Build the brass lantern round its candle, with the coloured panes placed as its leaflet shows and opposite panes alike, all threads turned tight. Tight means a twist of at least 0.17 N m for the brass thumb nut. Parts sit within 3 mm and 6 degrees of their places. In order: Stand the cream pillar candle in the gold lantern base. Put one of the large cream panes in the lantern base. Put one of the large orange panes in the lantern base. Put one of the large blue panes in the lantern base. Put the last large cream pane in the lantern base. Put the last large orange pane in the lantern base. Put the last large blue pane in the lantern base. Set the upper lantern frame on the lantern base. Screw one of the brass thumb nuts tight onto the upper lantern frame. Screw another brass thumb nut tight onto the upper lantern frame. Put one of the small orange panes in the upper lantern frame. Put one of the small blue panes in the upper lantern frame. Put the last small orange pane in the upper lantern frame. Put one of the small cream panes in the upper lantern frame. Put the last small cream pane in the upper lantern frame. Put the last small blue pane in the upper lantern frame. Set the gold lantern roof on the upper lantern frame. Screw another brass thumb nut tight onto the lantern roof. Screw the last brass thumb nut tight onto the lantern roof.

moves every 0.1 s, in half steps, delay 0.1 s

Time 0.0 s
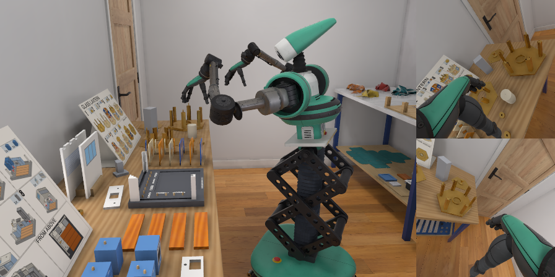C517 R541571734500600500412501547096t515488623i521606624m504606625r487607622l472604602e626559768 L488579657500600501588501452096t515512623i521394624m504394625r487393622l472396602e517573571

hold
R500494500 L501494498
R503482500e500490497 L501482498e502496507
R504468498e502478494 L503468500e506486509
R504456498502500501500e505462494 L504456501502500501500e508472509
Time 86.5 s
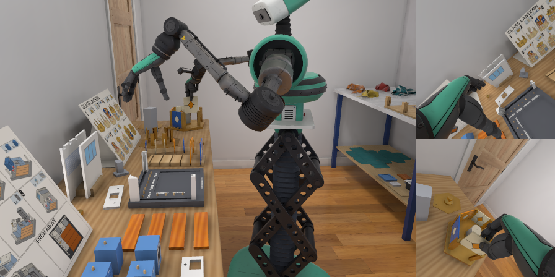C517 R477587706497600507458493591000t515539624i523552625m506553625r491538558l478542551e568533714 L458546501500600500600500493096t515512623i521394624m504394625r487393622l472396602e541551471

hold
R500500500
hold
hold
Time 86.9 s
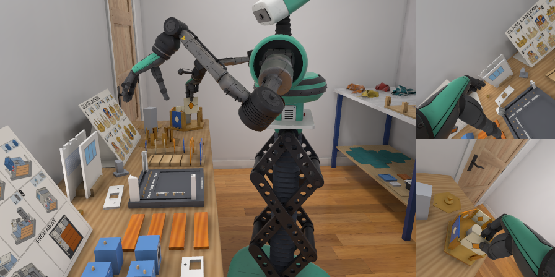C517 R477587706497600506458493591000t515539624i523552625m506553625r491538558l478542551e568534714 L458546501500600500600500493096t515512623i521394624m504394625r487393622l472396602e541551471

R500516500
R500536500
R500550500
R500554500
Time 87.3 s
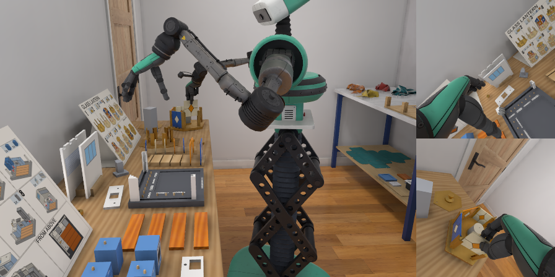C517 R477592706497600507459493591000t515539624i523552625m506553625r491538558l478542551e568535714 L458546501500600500600500493096t515512623i521394624m504394625r487393622l472396602e541551471

R501556498
R500552500
R500542500
R500530500
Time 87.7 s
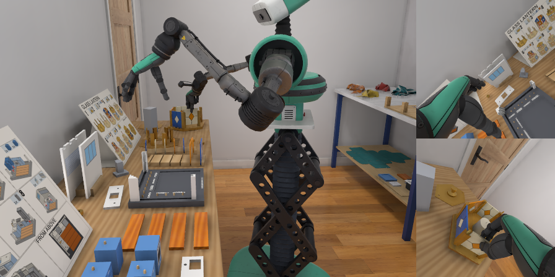C517 R477604706497600506458493591000t515539624i523552625m506553625r491538558l478542551e567538713 L458546501500600500600500493096t515512623i521394624m504394625r487393622l472396602e541551471

R500514500
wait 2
Rt502514495i498493497m499493496
Rt500505499i499498499m500498499
Rt500499500i500501500m500501500
Rt500499500i500501500m500501500
Rt500498500i500502500m500502500
Rt500498500i500502500m500502500
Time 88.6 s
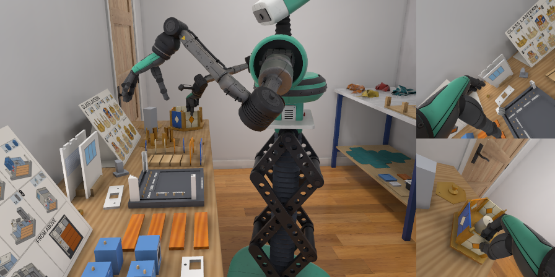C517 R477607706497600506458493591003t515537624i523554625m506554625r491538558l478542551e566540713 L458546501500600500600500493096t515512623i521394624m504394625r487393622l472396602e541551471

Rt500494500i500507500m500507500r500500501l500499501
Ri500507500m500507500r500500502
Rt500497500m500506500r500501505l501498505
Rl501499503
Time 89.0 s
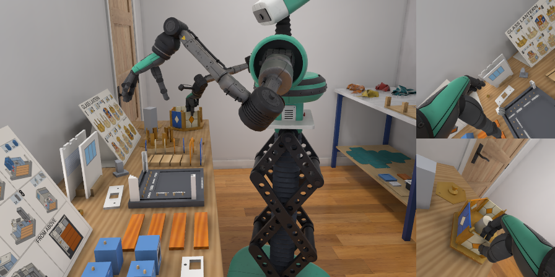C517 R477607706497600506458493591014t514531624i523561625m506561625r491538559l478541552e566540713 L458546501500600500600500493096t515512623i521394624m504394625r487393622l472396602e541551471

Rt501500500l501499506
Ri501501500r499502503l500499504
Rl500499504
Rr500501501
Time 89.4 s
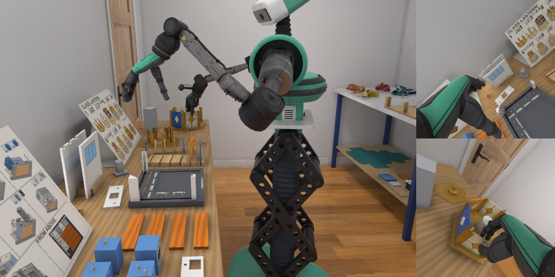C517 R477607706497600506458493591016t515531624i524562625m506563625r490539564l479539558e566540713 L458546501500600500600500493096t515512623i521394624m504394625r487393622l472396602e541551471

Rr500500501
R502498501r500500501
R502482501e497486500
R500464500e499482502
R501450498
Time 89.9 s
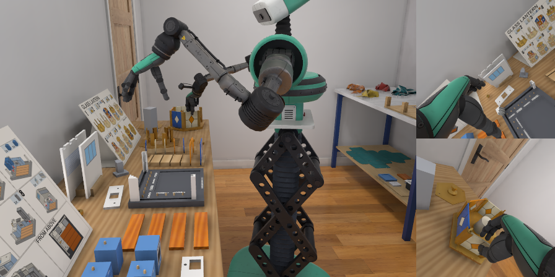C517 R477604706497600507458493591016t515531624i524563625m506563625r490540566l479539559e566539713 L458546501500600500600500493096t515512623i521394624m504394625r487393622l472396602e541551471

R502440497
R501422486501496498500
R501414468501492498500
R504438431498484499500
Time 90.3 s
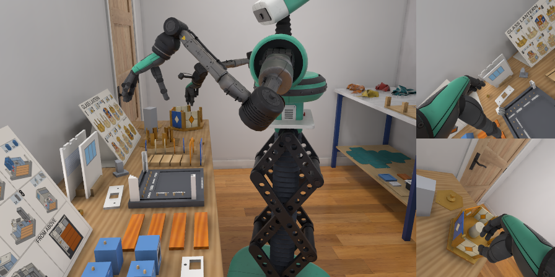C517 R478590703497600507457492590016t515531624i524563625m506563625r490540566l479539559e568535714 L458546501500600500600500493096t515512623i521394624m504394625r487393622l472396602e541551471

R508472396498474499500
R509494377498470499500e468500489
R509502374497470498500e459502484
R506502375497470498500e453506480
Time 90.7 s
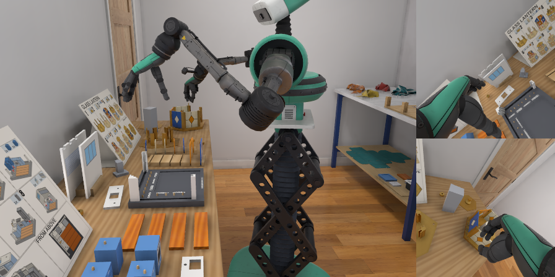C517 R479584681496600505441494580016t515531624i524563625m506563625r490540566l479539559e564534713 L458546501500600500600500493096t515512623i521394624m504394625r487393622l472396602e541551471

R508504376498470499500e448508476
R508502376498470499500
R509502374497468498500
R509500374497468498500
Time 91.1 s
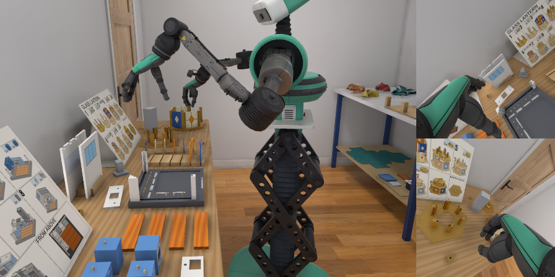C517 R481585654497600504424495565016t515531624i524563625m506563625r490540566l479539559e552535708 L458546501500600500600500493096t515512623i521394624m504394625r487393622l472396602e541551471

R508502376498470499500e434508448
R502502377498470499500e433502443
R497502378498468499500
R495502376500468497500
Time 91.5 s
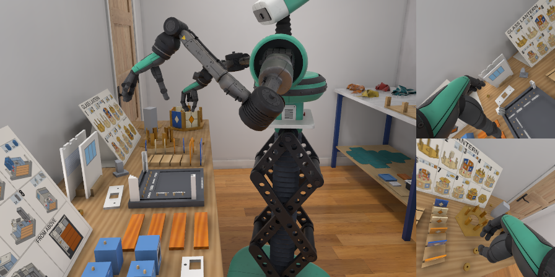C517 R482585627497600502411497545016t515531624i524563625m506563625r490540566l479539559e538537697 L458546501500600500600500493096t515512623i521394624m504394625r487393622l472396602e541551471

R495502376498470496500
R501500376497470498500e450506423
R508502376498470499500e455500419
R517504378498470499500e461498416
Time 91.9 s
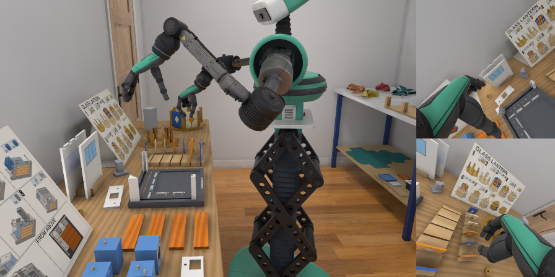C517 R481585600499600501403499524016t515531624i524563625m506563625r490540566l479539559e525539680 L458546501500600500600500493096t515512623i521394624m504394625r487393622l472396602e541551471

R522512384498472499500
R520536413497480500500
R515560446497486500500
R507562478
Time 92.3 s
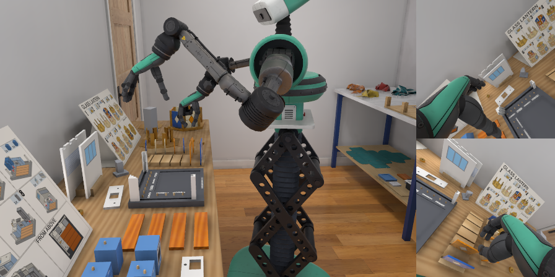C517 R485591578500600501400500506016t515531624i524563625m506563625r490540566l479539559e518541663 L458546501500600500600500493096t515512623i521394624m504394625r487393622l472396602e541551471

R502546497
R500524503
R502508501500500500500
R500500500
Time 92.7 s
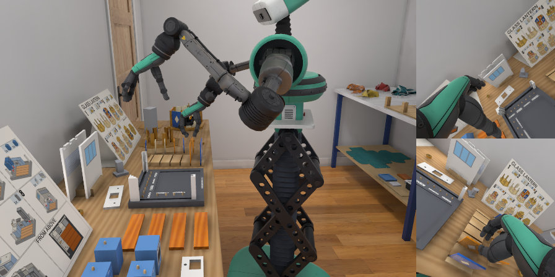C517 R486599576500600500400500504016t515531624i524563625m506563625r490540566l479539559e519546661 L458546501500600500600500493096t515512623i521394624m504394625r487393622l472396602e541551471

hold
hold
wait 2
R500510500
R500524500
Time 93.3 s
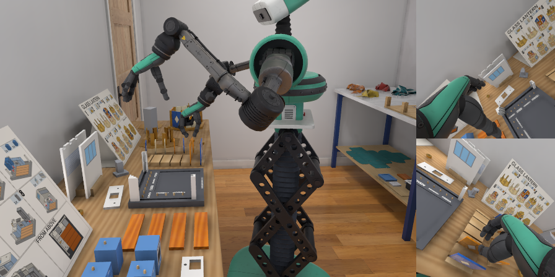C517 R486599576500600500400500504016t515531624i524563625m506563625r490540566l479539559e519546661 L458546501500600500600500493096t515512623i521394624m504394625r487393622l472396602e541551471

R500532503e503508500
R500536503e503508500
R499532502
R500528503
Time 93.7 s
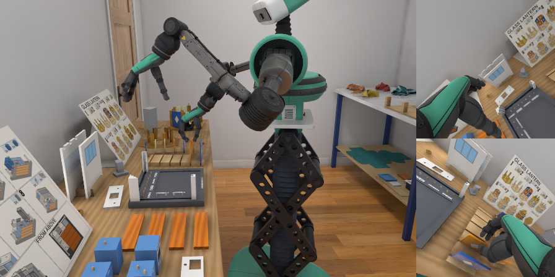C517 R485606576500600500400500504016t515531624i524563625m506563625r490540566l479539559e520548661 L458546501500600500600500493096t515512623i521394624m504394625r487393622l472396602e541551471

R500514500
R500504500
hold
hold
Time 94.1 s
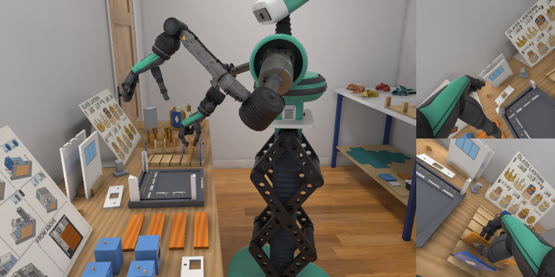C517 R485609576500600500400500504016t515531624i524563625m506563625r490540566l479539559e520550661 L458546501500600500600500493096t515512623i521394624m504394625r487393622l472396602e541551471

Rt500504500i500495500m500495500
hold
Rt500504500i500495500m500495500
Rt500504500i499495500m500495500
Rt500504500i500495500m500495500
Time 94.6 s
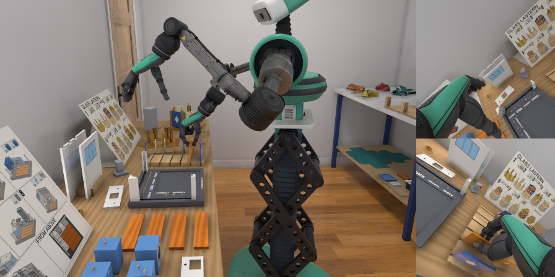C517 R485609576500600500400500504007t515535624i524558625m506558625r490540566l479539559e520550661 L458546501500600500600500493096t515512623i521394624m504394625r487393622l472396602e541551471

Ri500495500m500495500
Rt499504500i500495500m500495500
Rt500506498i499497499m500497498r500500499
Rt501514494i498495497m500495496r500500497l500500498
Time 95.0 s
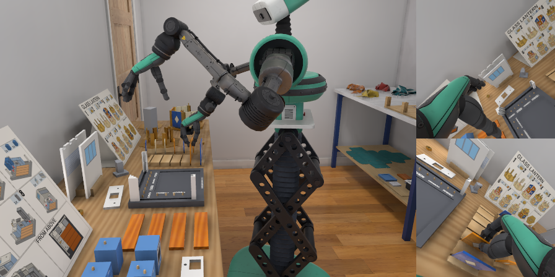C517 R485609576500600500400500504001t515537625i524553626m506553626r490540566l479539559e520550661 L458546501500600500600500493096t515512623i521394624m504394625r487393622l472396602e541551471

Rt502521491i497492496m499492495l501500497
R500492500t502519492i498492496r500500497
R500474500i498490496m499491495r500500497l501501497
R500456500r500500497
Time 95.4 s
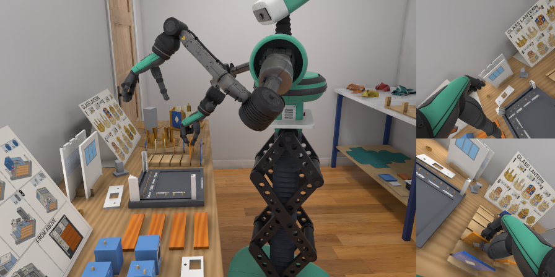C517 R485608577500600500400500504000t515539624i523553625m506553625r490540563l479539557e520550661 L458546501500600500600500493096t515512623i521394624m504394625r487393622l472396602e541551471

R500442500r500500497l500500498
R500432500m499491496r500501497l500500498e490466503
R502420501
R500422500r500501498l500501498
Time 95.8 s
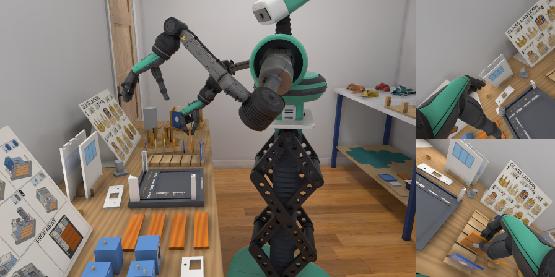C517 R485595577500600500400500504000t515539624i524553625m506553625r490540559l479540554e519545661 L458546501500600500600500493096t515512623i521394624m504394625r487393622l472396602e541551471

R500440500
R501464498r500501498l500501498
R500484500
R502496501
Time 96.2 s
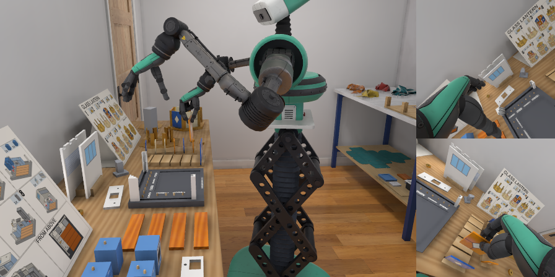C517 R485584576500600500400500504000t515539624i524553625m506553625r490541557l478541552e518540662 L458546501500600500600500493096t515512623i521394624m504394625r487393622l472396602e541551471

Rr499501499l500501499
hold
Rr500498501
Rr500498501
hold
Rr500498501
hold
Rr500498502
hold
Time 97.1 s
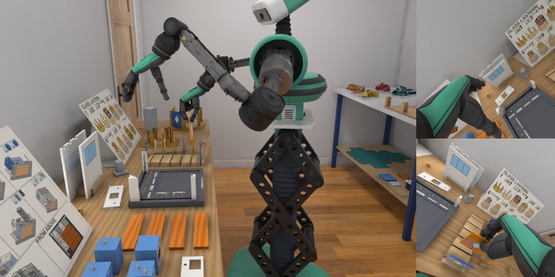C517 R486584577500600500400500504000t515539624i524553625m506553625r490538558l478542551e518539662 L458546501500600500600500493096t515512623i521394624m504394625r487393622l472396602e541551471

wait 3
Re503512500
Re509544494
Re516568489
Re520574487
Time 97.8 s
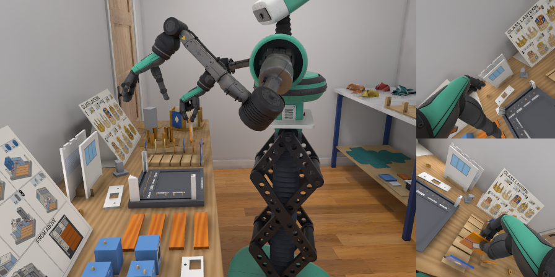C517 R485584576500600500400500504000t515539624i524553625m506553625r490538559l478542551e519544661 L458546501500600500600500493096t515512623i521394624m504394625r487393622l472396602e541551471

Re523572482
R499500502e526570479
Re529566474
Re530560473
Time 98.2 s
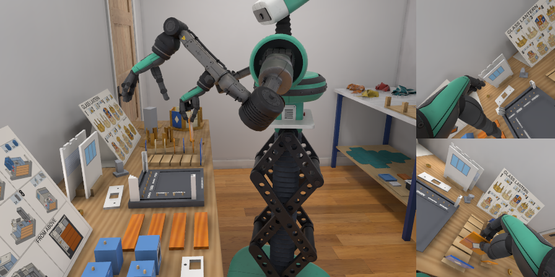C517 R485584577500600500400500504000t515539624i524553625m506553625r490538559l478542551e523559658 L458546501500600500600500493096t515512623i521394624m504394625r487393622l472396602e541551471

hold
hold
hold
R500480503e492486501
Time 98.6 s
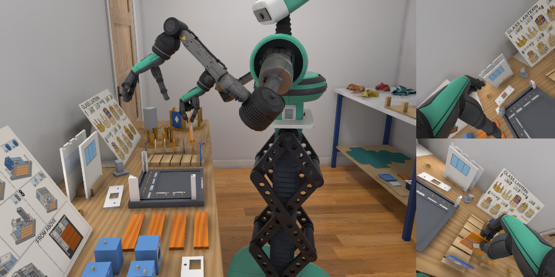C517 R485584576500600500400500504000t515539624i524553625m506553625r490538559l478542551e527567654 L458546501500600500600500493096t515512623i521394624m504394625r487393622l472396602e541551471

R498458509e478464509
R493442530e472438534
R485438556502500501500e477422565
R483452587e495426596
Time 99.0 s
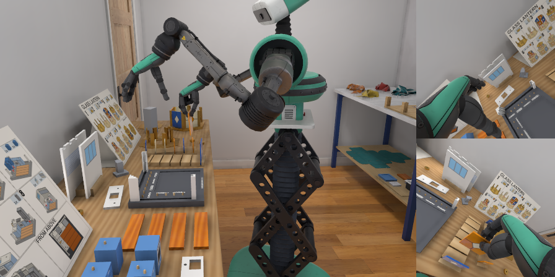C517 R485577579500600500400500504000t515539624i524553625m506553625r490538559l478542551e524560657 L458546501500600500600500493096t515512623i521394624m504394625r487393622l472396602e541551471

R485476611500502500500e523458610
R491492623499502502500e547490610
R497496625e562500604
R505498624e573500599
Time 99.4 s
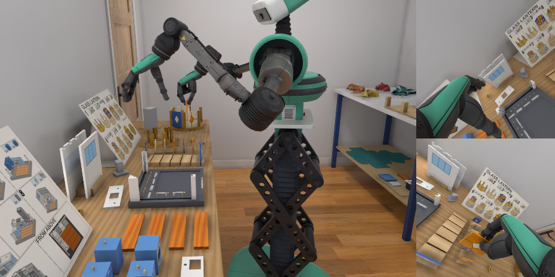C517 R481570601498600500400498505000t515539624i524553625m506553625r490538559l478542551e528550679 L458546501500600500600500493096t515512623i521394624m504394625r487393622l472396602e541551471

R509496622502502501500e581492595
R509496622e588486586
R506496622e595486576
R502496621502502501500e598486566
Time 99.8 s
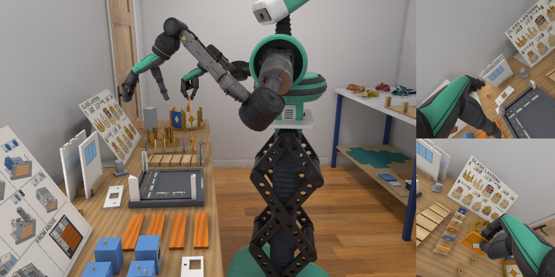C517 R483570628498600500400498506000t515539624i524553625m506553625r490538559l478542551e546549700 L458546501500600500600500493096t515512623i521394624m504394625r487393622l472396602e541551471

R501498623
R506498622
R513496622502502501500
R522496621
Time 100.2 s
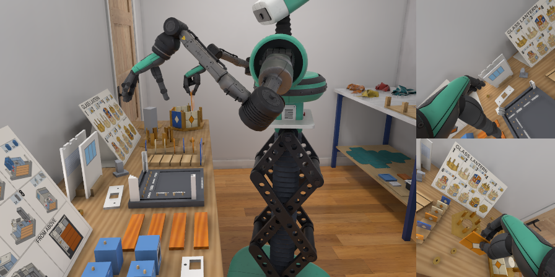C517 R484570655497600501400497507000t515539624i524553625m506553625r490538559l478542551e568544713 L458546501500600500600500493096t515512623i521394624m504394625r487393622l472396602e541551471

R526496619500500503500
R520496620
R512496621502502501500
R505496621
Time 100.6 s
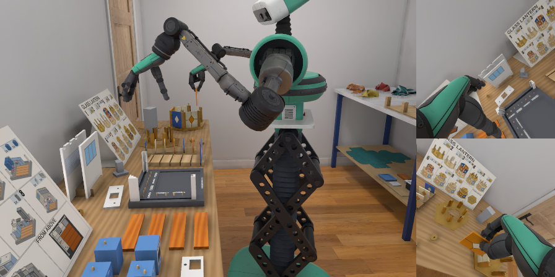C517 R488569681495600501400495507000t515539624i524553625m506553625r490538559l478542551e591531717 L458546501500600500600500493096t515512623i521394624m504394625r487393622l472396602e541551471

R501496623499502502500
R502500624500502503500
R504508618
R505532591
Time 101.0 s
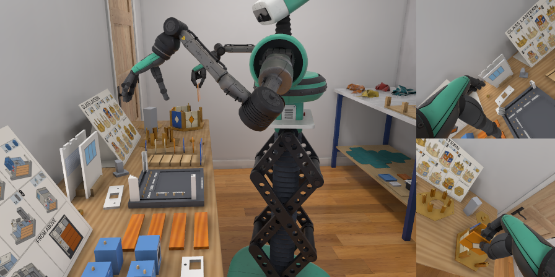C517 R489569708494600501401494509000t515539624i524553625m506553625r490538559l478542551e600523716 L458546501500600500600500493096t515512623i521394624m504394625r487393622l472396602e541551471

R501554558
R500556527
R500544507
R500524500
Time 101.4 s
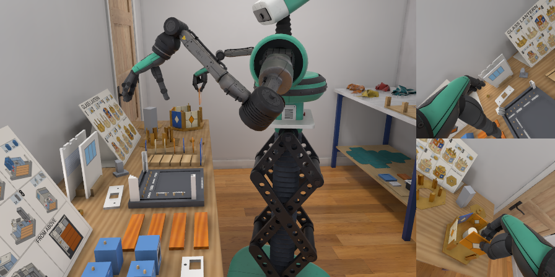C517 R490578722494600501401494509000t515539624i524553625m506553625r490538559l478542551e601523716 L458546501500600500600500493096t515512623i521394624m504394625r487393622l472396602e541551471

hold
hold
hold
hold
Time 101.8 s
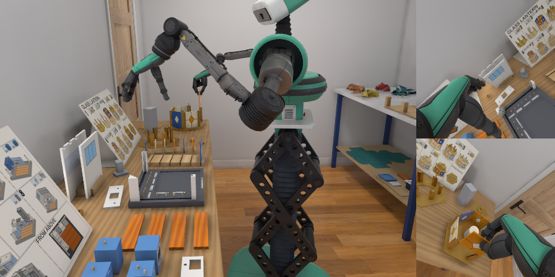C517 R490582722494600502401494509000t515539624i524553625m506553625r490538559l478542551e601523716 L458546501500600500600500493096t515512623i521394624m504394625r487393622l472396602e541551471

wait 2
R500500500499500502500
R500502500
R500506500
R499506502499502502500
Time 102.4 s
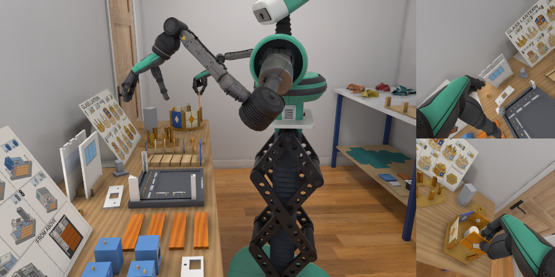C517 R490582722493600501401493509000t515539624i524553625m506553625r490538559l478542551e601523716 L458546501500600500600500493096t515512623i521394624m504394625r487393622l472396602e541551471

R499506502
R500508500
R501510498
R501510498
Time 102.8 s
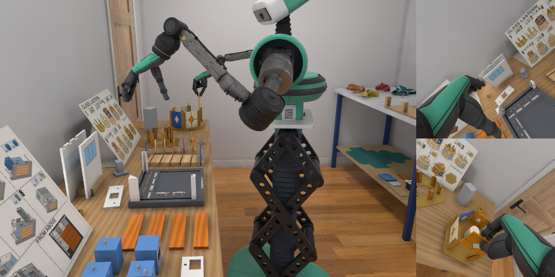C517 R489584722493600501401493510000t515539624i524553625m506553625r490538559l478542551e601524716 L458546501500600500600500493096t515512623i521394624m504394625r487393622l472396602e541551471

R500510500
R500510500
R500510500
R500510500
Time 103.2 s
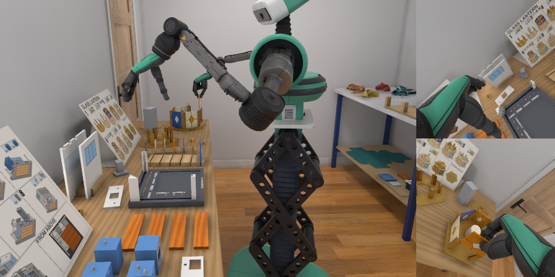C517 R489586722493600501401493510000t515539624i524553625m506553625r490538559l478542551e600524716 L458546501500600500600500493096t515512623i521394624m504394625r487393622l472396602e541551471

R500506500
R500502500
hold
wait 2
R500516500
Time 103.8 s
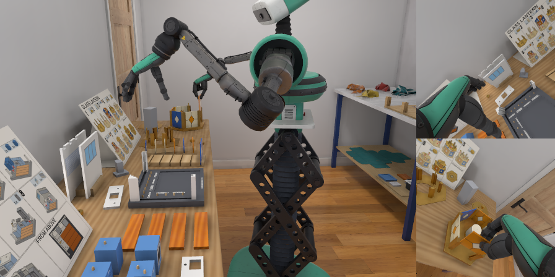C517 R489588722493600501401493510000t515539624i524553625m506553625r490538559l478542551e600524716 L458546501500600500600500493096t515512623i521394624m504394625r487393622l472396602e541551471

R500534500
R500550500
R500556500
R500556500
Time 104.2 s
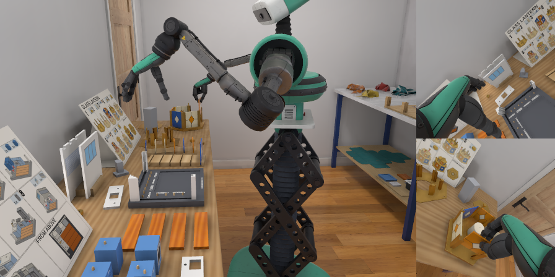C517 R489594722493600501401493510000t515539624i524553625m506553625r490538559l478542551e599526717 L458546501500600500600500493096t515512623i521394624m504394625r487393622l472396602e541551471

R500552500
R500540500
R501530498
R500516500
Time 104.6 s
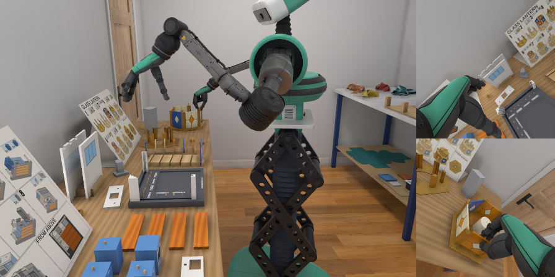C517 R489605722493600501401493510000t515539624i524553625m506553625r490538559l478542551e596530717 L458546501500600500600500493096t515512623i521394624m504394625r487393622l472396602e541551471

hold
hold
hold
hold
hold
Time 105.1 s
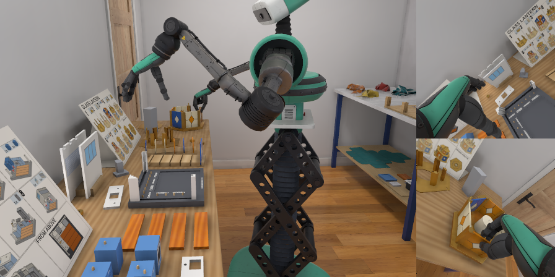C517 R489607722493600501401493510000t515539624i524553625m506553625r490538559l478542551e596531717 L458546501500600500600500493096t515512623i521394624m504394625r487393622l472396602e541551471

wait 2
Rt501509497i499495498m500495498
Rt501500500i500499500m500499500
Rt500499500i500501500m500501500
R500498500t500499500i500502500m500502500
Rt500499500i500502500m500503500
Rt500498500i500503500m500503500
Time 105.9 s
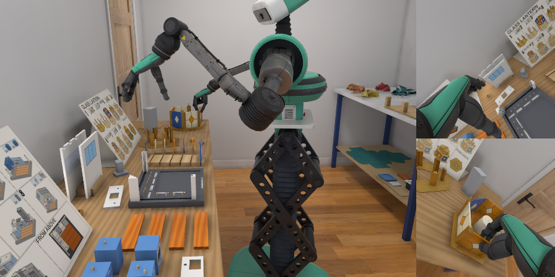C517 R489607722493600501401493510003t515537624i524554625m506555626r490538559l478542551e596531717 L458546501500600500600500493096t515512623i521394624m504394625r487393622l472396602e541551471

Rt500493500i500507500m500507500r500501503l500499503
Rt500494500i500507500
Rt500497500r500500503l501498506
Rr500501504l501499503
